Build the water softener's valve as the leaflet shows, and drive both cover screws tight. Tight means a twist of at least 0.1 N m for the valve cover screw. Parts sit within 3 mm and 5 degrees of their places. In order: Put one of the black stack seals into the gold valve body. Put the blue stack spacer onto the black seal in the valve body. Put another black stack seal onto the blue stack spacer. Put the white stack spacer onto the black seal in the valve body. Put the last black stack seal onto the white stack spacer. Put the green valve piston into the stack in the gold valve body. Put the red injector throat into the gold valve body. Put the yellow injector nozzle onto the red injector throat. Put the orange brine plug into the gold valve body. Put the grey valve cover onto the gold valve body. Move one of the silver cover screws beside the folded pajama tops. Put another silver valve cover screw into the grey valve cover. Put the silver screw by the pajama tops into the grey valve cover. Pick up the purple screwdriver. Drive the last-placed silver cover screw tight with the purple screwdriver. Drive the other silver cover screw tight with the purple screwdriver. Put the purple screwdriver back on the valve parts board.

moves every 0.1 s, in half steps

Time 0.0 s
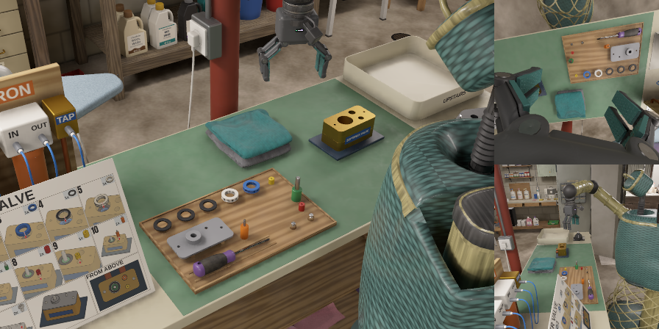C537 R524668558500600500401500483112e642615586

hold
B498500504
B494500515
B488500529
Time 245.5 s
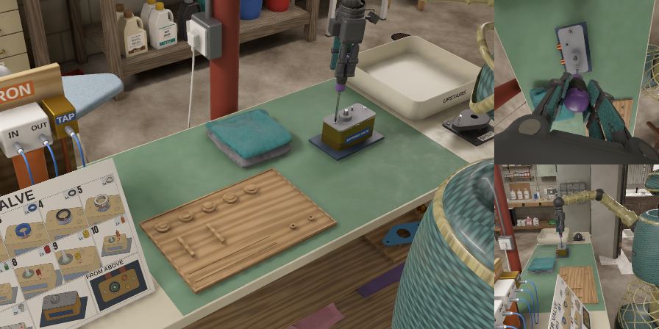C537 R562694618496600501518501402031e680636588

R500496500498414500500
R500494500498398500500e499526514
R498496500500396500500
R498498500500394500500
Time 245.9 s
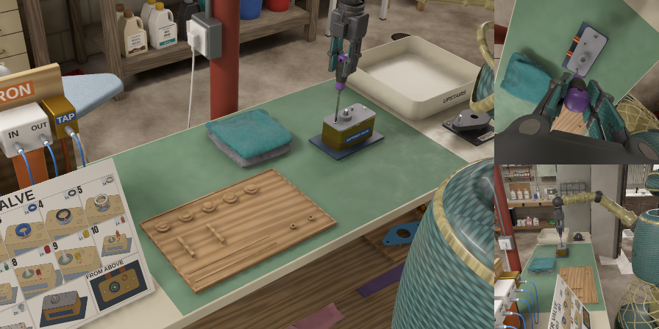C537 R562693618497600497583501444031e680641590

R500496500500394500500
R500494500500394500500e493522511
R498494500500394500500
R498496500498394500500
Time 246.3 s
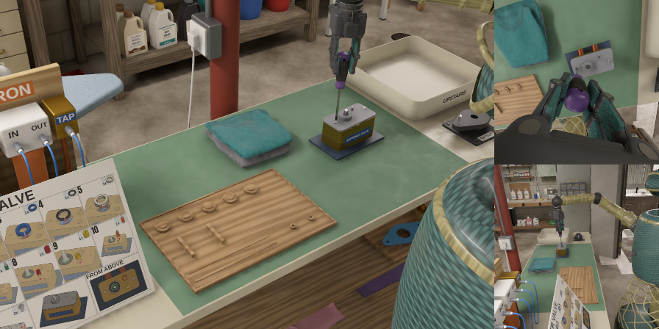C537 R562692619500600496598501519031e678645592

R498496498498392500500
R500496496500394500500e491518509
R500496498500394500500
R500496498500394500500
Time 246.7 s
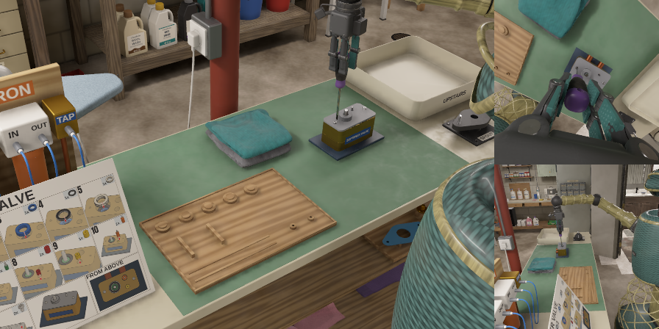C537 R562692618502600497563501577031e677648594

R498498498500394500500
R498498496500394498500e499516506
R498498498500400498500
R500500498498438500500
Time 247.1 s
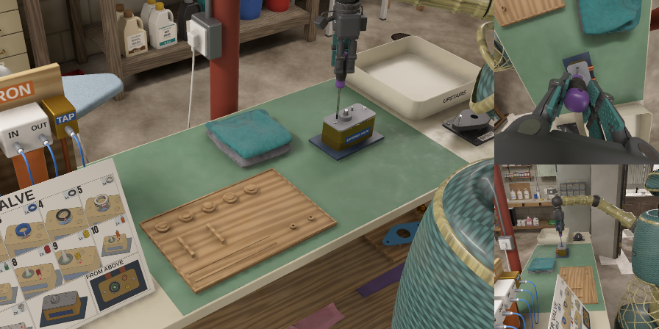C537 R562691618504600500485501599031e676651595

R500498498500478500500
hold
R498498498500500500500
R498500500
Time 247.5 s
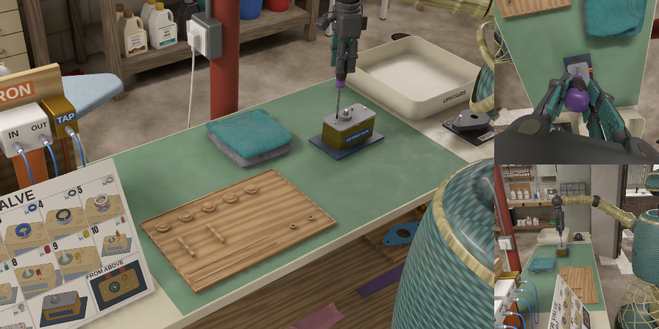C537 R562691618504600500481501598031e676651595

hold
hold
hold
R498504498
R496508498
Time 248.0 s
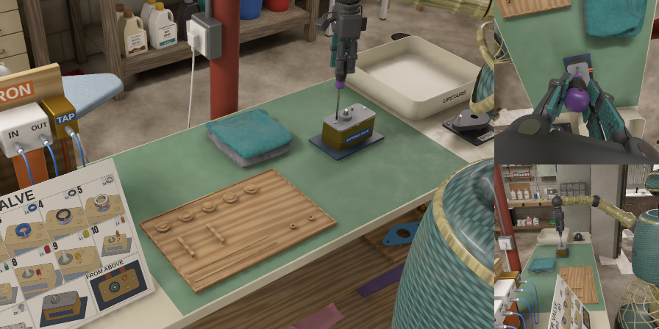C537 R561692618504600500482501598031e676651595

R496512498
R496510498
R498510498
R500510500500502500500
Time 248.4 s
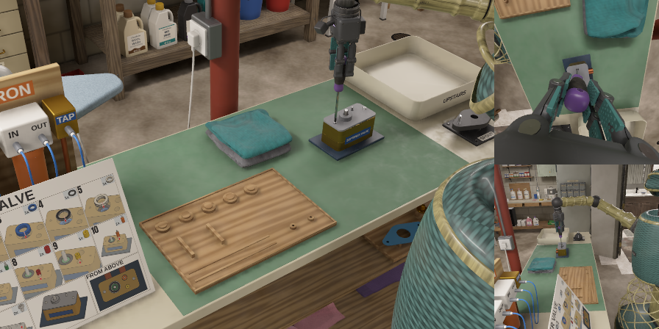C537 R561694618503600500482501598031e676652595

R500512500500512500500
R500514500500530500500
R500516500500562498500
R498516500500592498500e500496498
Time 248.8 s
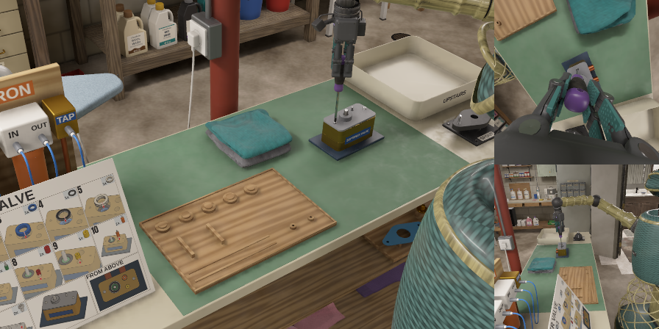C537 R561694618503600499514500599031e676651595

R500516502500606500500e500496498
R500516502500610500500e504494496
R500516502500610500500
R500514500500610500500
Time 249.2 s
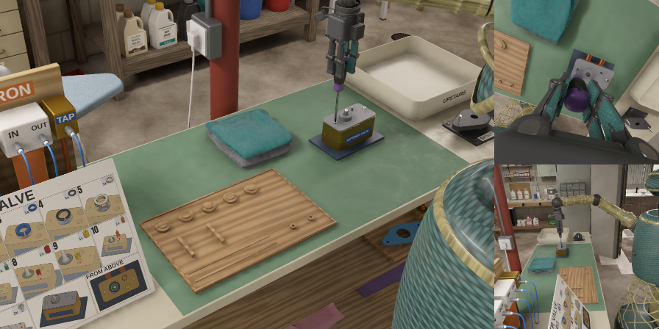C537 R561694618501600498581500558031e677648594

R500514500498608500500
R500514500498608500500
R500514500498606500500e507492495
R500514500498604500500e504494496
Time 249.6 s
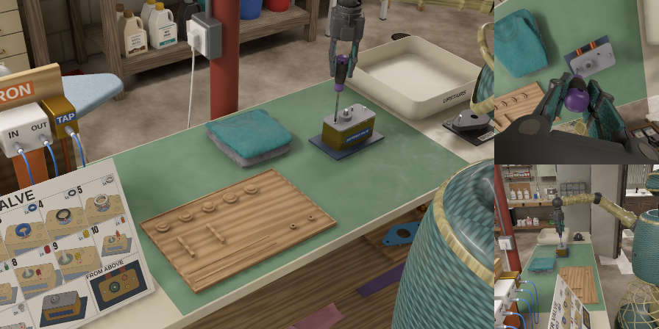C537 R561694618499600498600501494031e678645592

R500514500498604500500
R500514498498606502500
R500514498500606500500
R500514498498606500500
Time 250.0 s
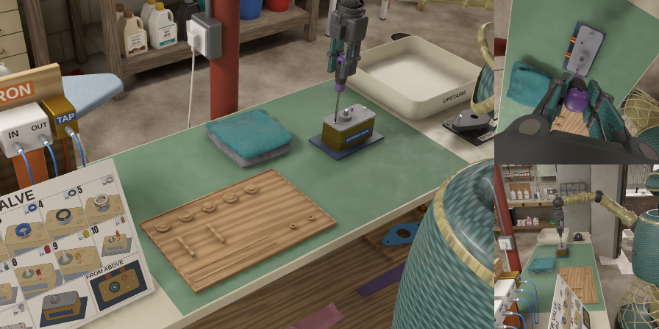C537 R561694618497600499560501420031e679640590

R498514498498604500500e503486492
R498514498498592500500e503490494
R498514500498554500500
hold
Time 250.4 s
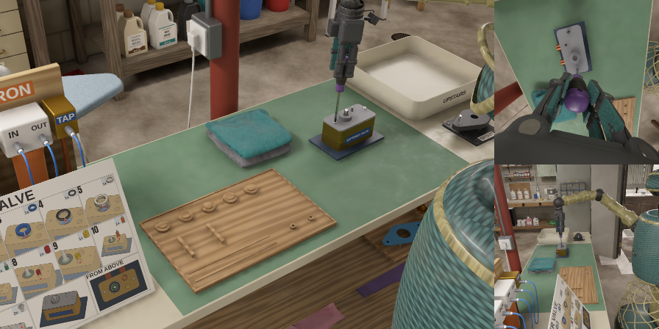C537 R561694618497600501513501401031e679637588

R500514500
R500514500498502502500
hold
R500512500
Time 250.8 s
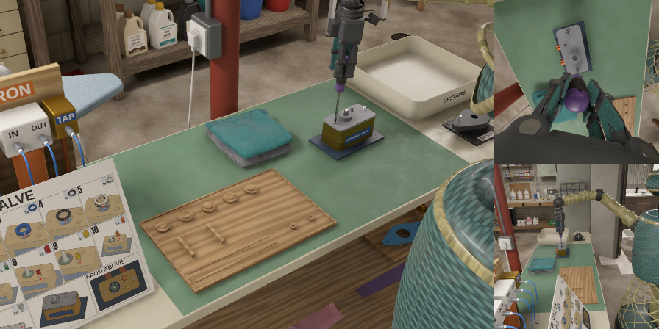C537 R561694618497600501512501401031e679637588

R500504500498496500500
R500496500498480500500
R500494500498442500500
R500492498498410500500
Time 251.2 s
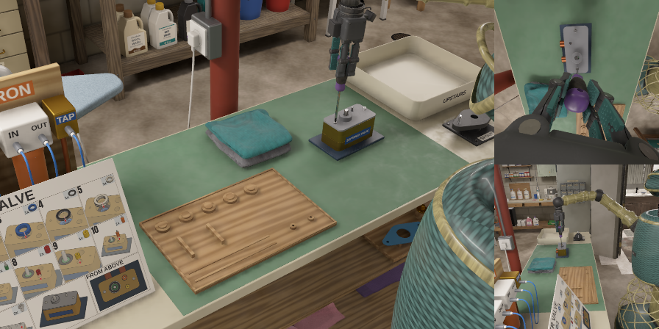C537 R562694618497600499540500409031e680638589

R500494498500398500500e499524512
R500496500500394500500
R500498500498394500500
R500494500498394500500
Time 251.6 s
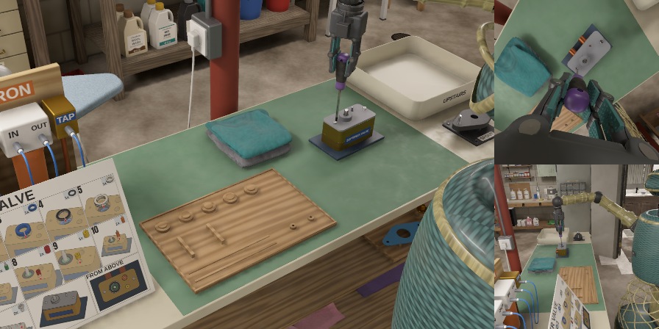C537 R562693618498600497589500455031e679642591

R498494500500394500500e495518510
R500494500500396500500
R500498500500394500500
R500496498500394500500e495516508
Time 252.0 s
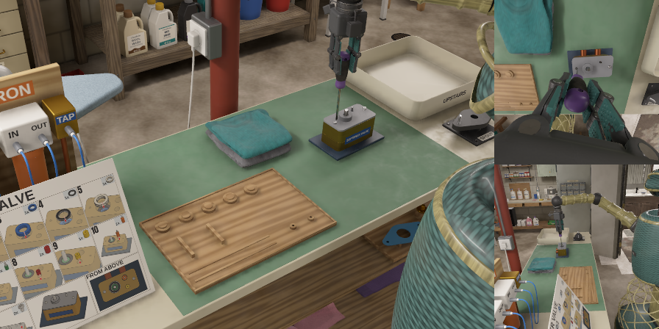C537 R562692619501600497592501540031e678646593

R498496498500394500500
R500496498500394500500
R500496498498394500500e495518508
R500496498498394500500
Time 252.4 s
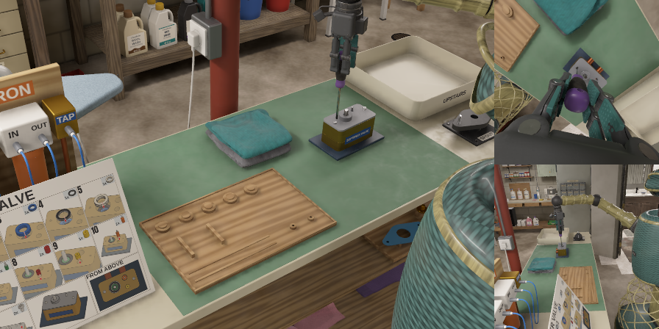C537 R562691618503600498536501593031e677649594

R498498498500394500500
R498500498500406500500
R498498496500446498500
hold
